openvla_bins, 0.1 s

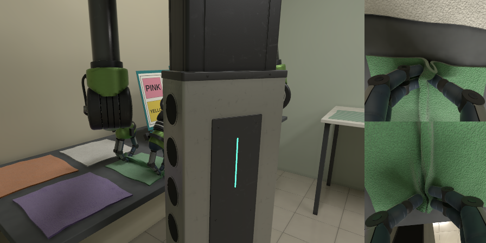R -78 178 897, 1 97 25, 63 -20 75, 9, tips 0 -12 143, 12 13 145, -12 14 145. L -228 150 1019, -1 98 22, 63 -16 76, 6, tips 0 11 142, 12 -12 144, -12 -12 144. Base. Camera 399, 0 -97 -23

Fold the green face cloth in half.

128 128 128 128 128 128 53 128 126 128 128 128 128 128 129 128 128 128 128 128 128 128 53 128 130 128 128 127 128 128 127 128 128 128 128
